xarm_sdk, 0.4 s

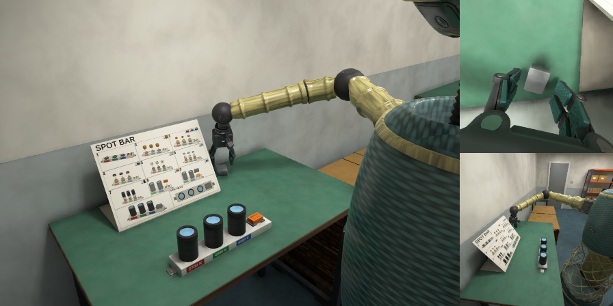R 816 -485 870, 14 -18 -97, 77 64 0, 66. Base. Camera 111 634 1496, 47 -78 -41, -86 -51 0
arm.set_servo_cartesian([815.9, -484.7, 870.5, -179.8, 13.0, 129.9])
arm.set_gripper_position(502)
base.move(0.0, 0.0, 0.0)

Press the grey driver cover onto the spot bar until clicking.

arm.set_servo_cartesian([817.5, -484.8, 862.7, -179.9, 13.3, 129.8])
